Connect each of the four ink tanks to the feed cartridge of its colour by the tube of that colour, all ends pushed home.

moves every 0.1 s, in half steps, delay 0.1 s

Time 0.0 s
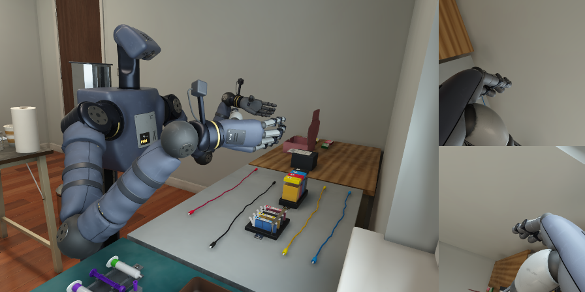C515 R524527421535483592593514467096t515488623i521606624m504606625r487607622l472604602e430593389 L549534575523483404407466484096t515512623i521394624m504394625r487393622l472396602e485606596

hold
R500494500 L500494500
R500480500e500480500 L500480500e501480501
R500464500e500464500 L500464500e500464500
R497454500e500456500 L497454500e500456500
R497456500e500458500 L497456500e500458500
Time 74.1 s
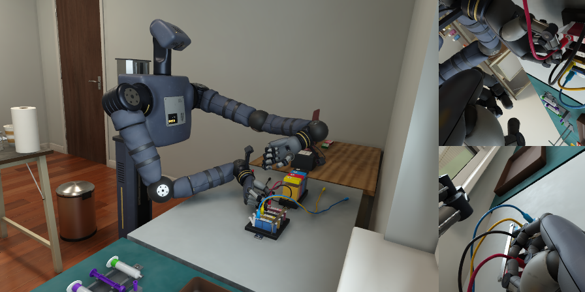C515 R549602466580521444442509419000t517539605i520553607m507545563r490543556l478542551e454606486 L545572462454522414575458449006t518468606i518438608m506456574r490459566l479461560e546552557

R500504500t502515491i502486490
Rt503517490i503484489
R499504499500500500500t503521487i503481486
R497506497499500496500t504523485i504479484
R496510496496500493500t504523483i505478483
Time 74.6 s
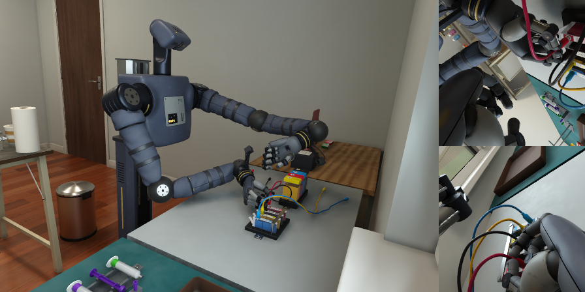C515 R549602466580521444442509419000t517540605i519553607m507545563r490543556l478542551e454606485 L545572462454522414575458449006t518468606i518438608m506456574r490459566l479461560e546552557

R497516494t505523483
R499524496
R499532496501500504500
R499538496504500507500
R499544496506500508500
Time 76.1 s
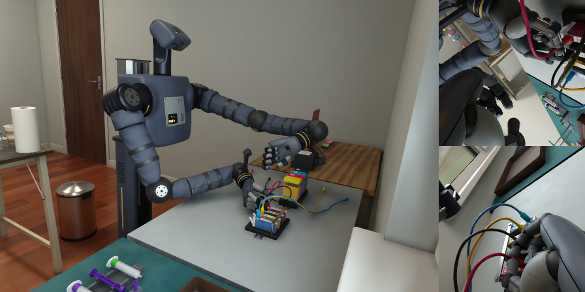C515 R548604466581518444442508419000t517539605i519552607m507545563r490543556l478542551e453607486 L545572462454522414575458449006t518468606i518438608m506456574r490459566l479461560e546552557

hold
R499506496
R499516496501500501500e498500493
R499528496503500506500
R499540496506500508500
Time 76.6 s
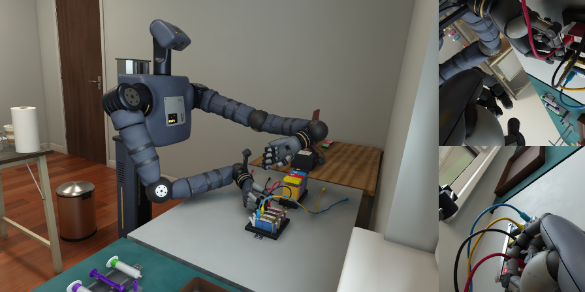C515 R548604466581517444442509419000t517539605i520552607m507545563r490543556l478542551e453606485 L545572463454522414575458449006t518468606i518438608m506456574r490459566l479461560e546552557

R499550496507500510500
R499552496
R499552496
R500552497
R500550497504498507500
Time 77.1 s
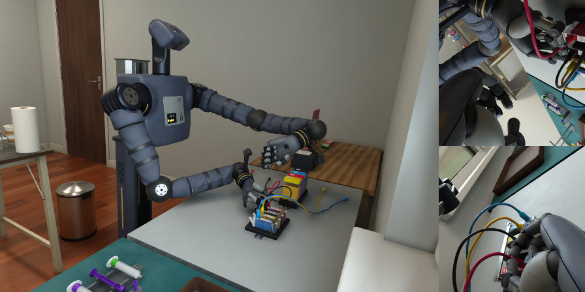C515 R548604466580520444441509419000t518539605i520552607m507545563r490543556l478542551e454606486 L544572463454522414575458449006t518468606i518438608m506456574r490459566l479461560e546552557

R499538496501498504500
R499524496499500499500
R499512496497500497500
R500504497497498497500
R500502497
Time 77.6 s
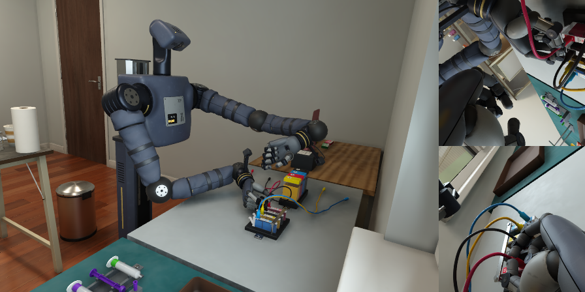C515 R548604466581519444442509419000t518539605i520552607m507545563r490543556l478542551e453607485 L545572463454522414575458449006t518468606i518438608m506456574r490459566l479461560e546553557

R499502496499500499500
hold
hold
R500500500
hold
hold
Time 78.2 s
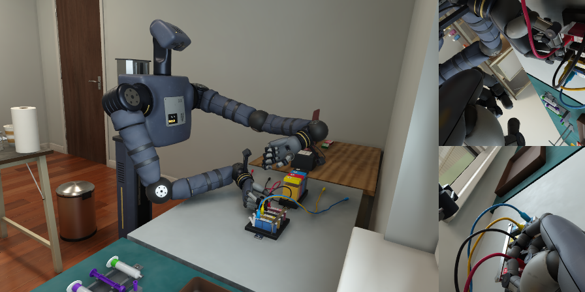C515 R548604466581518444442509419000t517539605i519552607m507545563r490543556l478542551e453607485 L545572462454522414575458449006t518468606i518438608m506456574r490459566l479461560e546552557

hold
Rt505523484i505480484l500500501
Rt503514491i503488491m500499504r500499502l500500502
Rt501500499i500502498m500498507r500498507l501498507
Rt501493502i499509500m500500507r500498506l501498504
Rt501492503i499510501m500500504
Rt501493502i499510502m500500502r500500502l500500502
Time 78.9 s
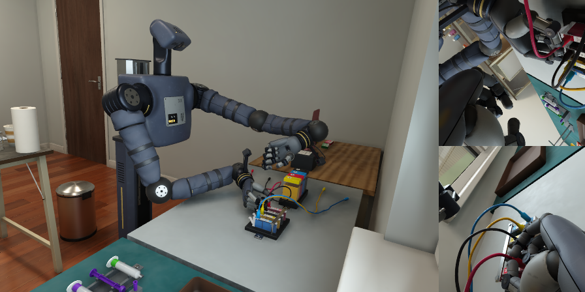C515 R548603466581517444442508419000t518535606i519556606m507544570r490541562l479540556e453607485 L545572462454522414575458449006t518468606i518438608m506456574r490459566l479461560e546552557

Rt500498500i498509503m500500502r500500502l500500503
Ri498509503m499500504r500500502l500500502
R494502497r500500502l500500502 L500502497500502500500
R479498505499496501500i498508503 L500502497500508497500
R469486512494488506500r500499501 L501500499500512494500
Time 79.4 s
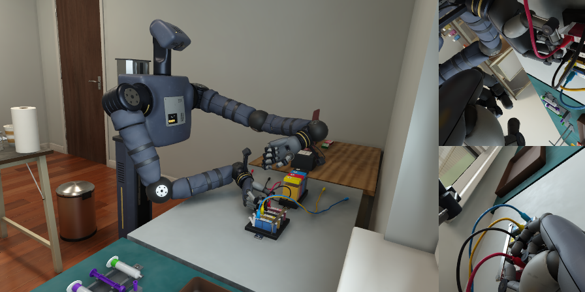C515 R548603467581517444442508419007t518532607i518563607m506544574r490541565l478540559e453607486 L545572463453522415575458448006t518468606i518438608m506456574r490459566l479461560e546552557

R468466513485474513500i500498500r500499501l501499500 L501498501500518489500
R472450515475464520500i501495499 L499500507500522486500
R476446513469460523500e454494422 L497502514498526484500
R479446513465458522500i501497499e459484416 L497502520500530483500
R483448514462458522500i500498499e462476416 L500502528498532482500e490464479
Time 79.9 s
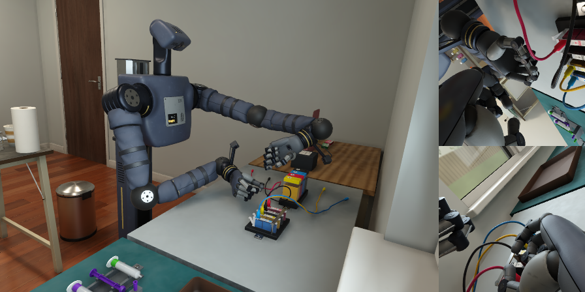C515 R540592471591522464468483407007t518532607i518564609m506544575r490540566l479539559e439607468 L544573465439528425557450435006t518468606i518438608m506456574r490459566l479461560e541544547

R486448514461460520500e466470420 L500502531498532482500e497468489
R487448513458462520500e472464423 L503506534498530482500e500474494
R490452516458464520500e476458424 L506508534498532482500e499476496
R493454516456466519500e482452427 L509508534500532480500e500474497
R495454514454466516500e483446431 L512510534500532480500e500468497
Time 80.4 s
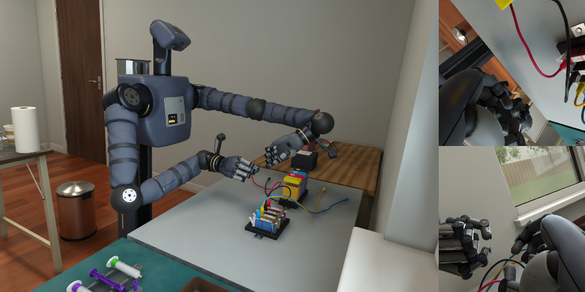C515 R537579476594532488507446416006t518532607i518563608m506544575r490540566l479539559e433597448 L545575474426538445527442423006t518468606i518438608m506456574r490459566l479461560e541537546

R496456516452466515500e485442432 L516510535500532483500e499466496
R497456517452468512500e486438437 L520510534498532482500e497470497
R500460517452468512500e489436442 L523510534498532482500e500476500
R502462516451470511500e491434446 L523512536500532480500
R503464517451470508500 L520514542501530482500
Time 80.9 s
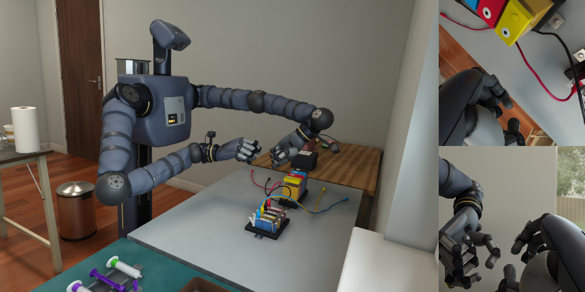C515 R536568481591541499536419454006t518532607i518563608m506544575r490540566l479539559e430580432 L550578484420551468493439421006t518468606i518438608m506456574r490459566l479461560e541529546

R506464517449470506500 L518512545498530482500
R506466517448470505500 L516514549498532482500
R506468517448470502500 L515514551498532482500
R509470517449470501500e500430469 L512514551498532482500
R510472515450470499500e502430475 L514514552500532480500
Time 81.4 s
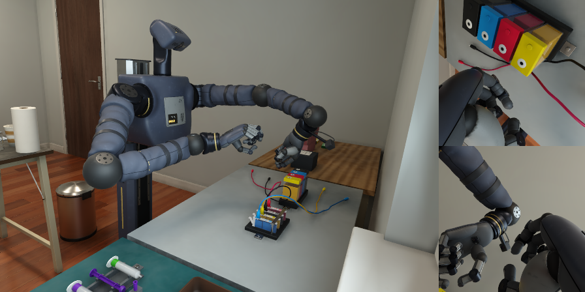C515 R537559485589545503545411509006t518532607i518563608m506544575r490540566l479539559e429563422 L554582498424564490460442429006t518468606i518438608m506456574r490459566l479461560e548523558

R512474514449470498500e503436480 L515514554500530480500
R513478513449472495500e505442483 L512514554498530482500
R512480514449470492500e510442487 L511516552500532483500
R513482513450470491500 L511516552500532483500
R514484511452468489500 L512516551498532482500
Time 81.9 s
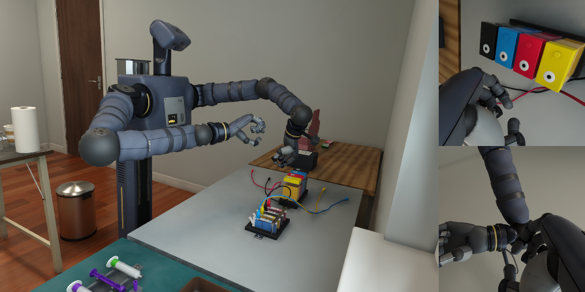C515 R541553489590543505531426560006t518532607i518563608m506544575r490540566l479539559e431547418 L558587513436576511432451445006t518468606i518438608m506456574r490459566l479461560e552517571

R517486511452468489500 L512516551498532482500
R519488510452468487500 L511516549498530482500
R519492510453466485500 L509518548498530482500
R519494510454464484500 L508518547498532482500
R520496505456464482500 L508516544501532482500
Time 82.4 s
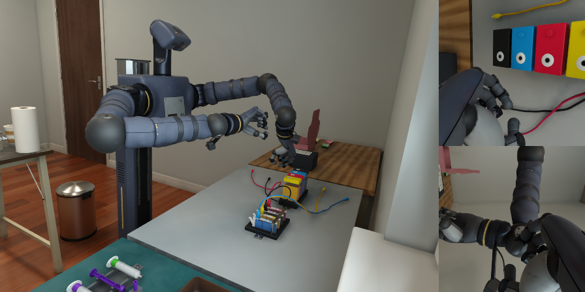C515 R545550492592536514504455589006t518532607i518563608m506544575r490540566l479539559e435542418 L561591526454585524414463466006t518468606i518438608m506456574r490459566l479461560e554514582

R521500504459464482500 L508516541501530482500
R521502504460462481500 L508516538498530482500
R523504502461460479500 L505516535498532482500
R524506501463458478500 L503518534498532482500
R524510498466458478500 L502518530500532483500
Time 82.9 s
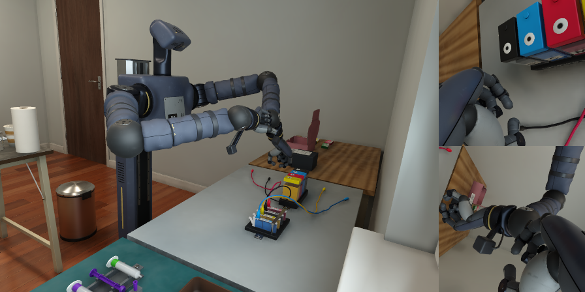C515 R551549494589527536463498593006t518532607i518563608m506544575r490540566l479539559e450546423 L564597538481592534402480497006t518468606i518438608m506456574r490459566l479461560e555511594

R525514497467456476500 L502516524500530483500e503512534
R525516494470454476500 L500514520498528484500e505520535
R525518494471454478500 L500514517498526484500e505522532
R527522493474454478500 L500512511498524487500e502518521
R525524491478456479500 L499510507500520489500e502514516
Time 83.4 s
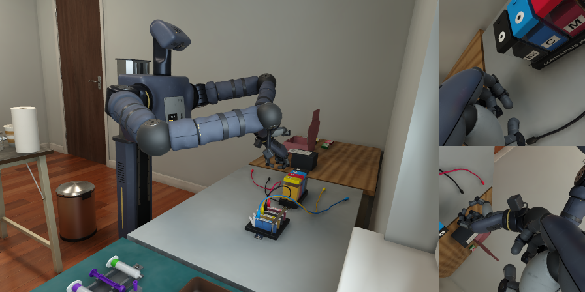C515 R557553494575523561434530569006t518532607i518563608m506544575r490540566l479539559e463545430 L565600543502593535403494522006t518468606i518438608m506456574r490459566l479461560e556515601

R521524490484460482500 L499508504498516490500e502516516
R518520490487466485500 L497506503498514493500e502518516
R514516494490474490500 L497504503500510494500
R510510496494484494500 L499502501500508494500e502516510
R503504497497492497500
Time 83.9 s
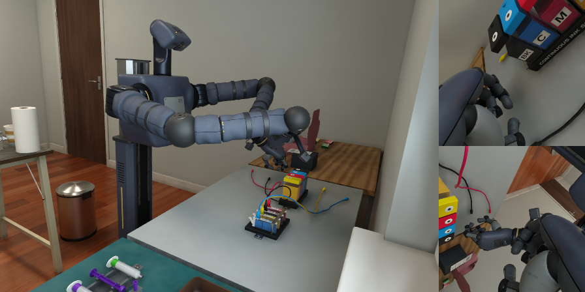C515 R562559492553523582422550537006t518532607i518563608m506544575r490540566l479539559e479542443 L565602545516593534407503536006t518468606i518438608m506456574r490459566l479461560e556520606

R501502499499498499500
R500500500
hold
L497504506500498500500
L495516517500494500500
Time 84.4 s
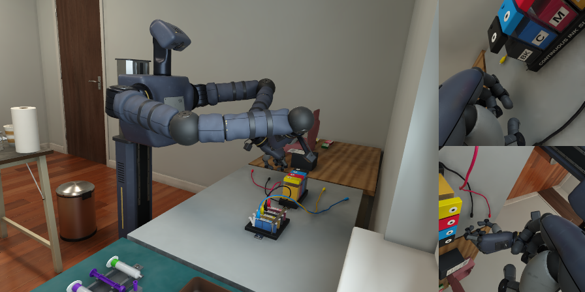C515 R562559492551523583421551535006t518532607i518563608m506544575r490540566l479539559e479541444 L565603544517593533407503538006t518468606i518438608m506456574r490459566l479461560e556520606

L491530530500492500500e502536521
L487542545500488500500e500548531
L487550548500486500500
L489554537500490500500
L493550521500494500500
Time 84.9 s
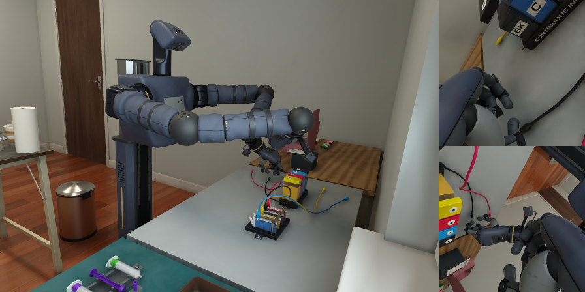C515 R562559492551523583421551535006t518532607i518563608m506544575r490540566l479539559e479542443 L563611553514593535404504529006t518468606i518438608m506456574r490459566l479461560e556529611

L496540510
L499526501e500524500
L500512500
Li500499501
hold
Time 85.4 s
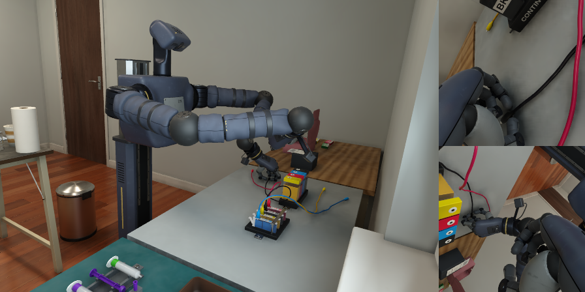C515 R562559492551523583421551535006t518532607i518563608m506544575r490540566l479539559e479542443 L562619556513593535404504527005t517467606i518439607m506456574r490459566l479461560e556535611

Lt501501501
Lt500496501i500504501
hold
Lt501496501
Li501504501
Li501504501
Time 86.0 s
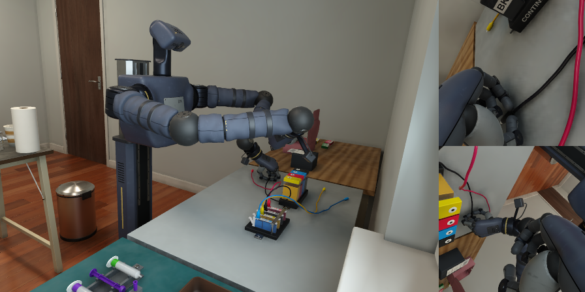C515 R562559492551523583421551535006t518532607i518563608m506544575r490540566l479539559e479542443 L562619556514593535404504527000t517464606i518442607m506456574r490459566l479461560e556535612

Lt501501499i500502499
Lt502490493i502511493m500500498r500500498l500500498
Lt503481487i504518487m500500497r500500497l501500497
L497504500t504477484i504521485m500500497
L497494500t504479487i504519488m500500497r500500497l501499497
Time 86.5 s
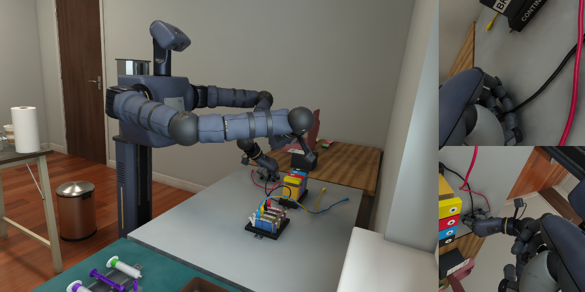C515 R562559492551523583421551535006t518532607i518563608m506544575r490540566l479539559e479542443 L562620556513593535404504527000t518461603i520446605m506456572r490459564l479461558e556535612

L499482501m500500497r500500497
L500462500t503482489i503517490m500500497r500500497l500500498
L500458500t502484491i503515491m500500497r500500497l500500498
L500474500t502488494i502512494m500500497l500500498
Lt502490495i502510495m500500497r500499497l500499498
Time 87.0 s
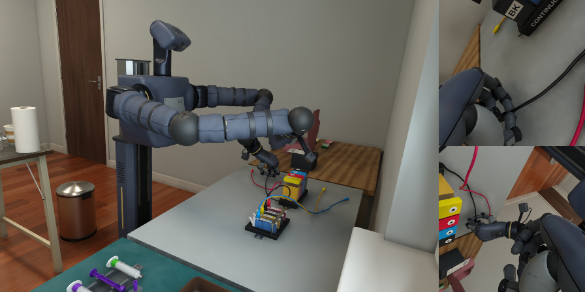C515 R562559492551523583421551535006t518532607i518563608m506544575r490540566l479539559e479542443 L562613556513593535404504527000t517460604i519447606m507456567r491460559l479460554e556532614

Lm500500497l500499498
hold
L500494500496498499500m500499498r499499498l500499499
R503500503 L500478500487492496500
R506500506 L501458499476486493500e492486531
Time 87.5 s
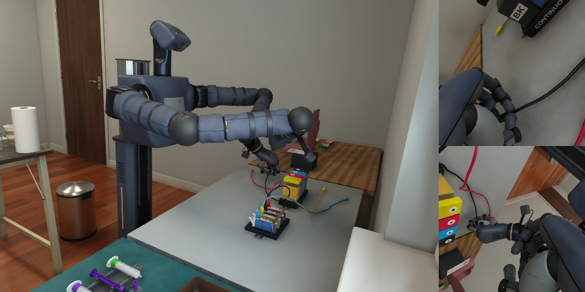C515 R562559492551523583421551535006t518532607i518563608m506544575r490540566l479539559e479542443 L562612556513593534404504526000t517461605i519447607m507456563r490459557l478459551e556532614

R507500510 L504438496464482488500e488480541
R507500513 L507428490454476484500
R507500513 L510428481449474484500
R510500513 L514432474449474484500t503487492i503512492r500499500
R513500515 L519438469449474484500t503488493i503512493
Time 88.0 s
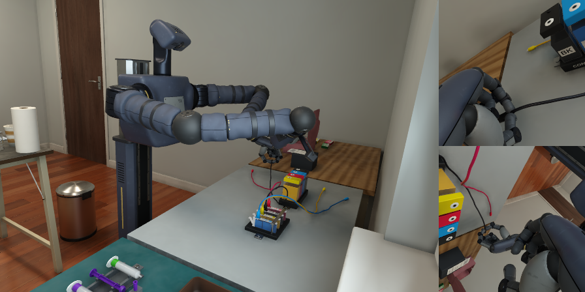C515 R564559495551523583421551535006t518532607i518563608m506544575r490540566l479539559e482541446 L564595552522597499403522500000t517461605i519447607m507455563r490458556l478458551e552529626

R514500517 L522446463449472484500t502489494i502510494e503502491
R516500518 L522454460449472484500e508504480
R516500518 L522460454450474482500
R514500517 L525470452450474482500
R513500515 L528476451449472484500
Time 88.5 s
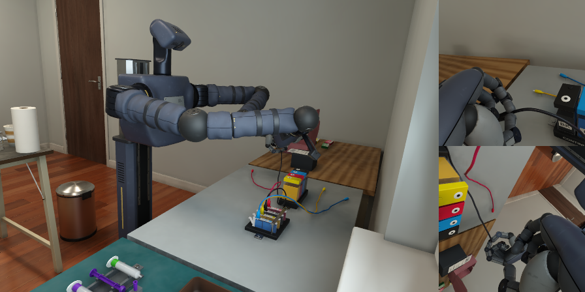C515 R568559500551523583421551535006t518532607i518563608m506544575r490540566l479539559e486540451 L571581540542583464412529464000t516461605i520447607m507455562r490457556l478458551e554532620

R512500514 L528484451447472482500
R510500513 L526492453447474482500e508552449
R509500511 L525500454447474482500i502511493e501582456
R509498511 L523508459449474484500i502510494e491602458
R509500511 L522518463452474484500t503487493i502512492e478618462
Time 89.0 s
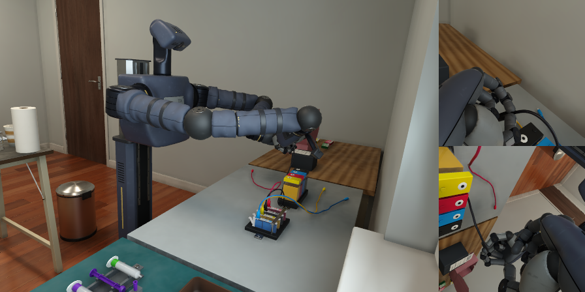C515 R571559503551523583421551535006t518532607i518563608m506544575r490540566l479539559e489539455 L579577526565551445429516431000t516461605i519447607m507455562r490457556l478458551e555550607

R507500510 L519522469454476484500t504484490i503515490e461632468
R506500508 L517524477459480485500t504482488i504517488e447632477
R504500507 L511524486466484489500t505479486i504519486e443612481
R503500506 L507520493476488490500t505477484i504520484e447584485
R503500503 L504514496484492493500i505521483e460556489
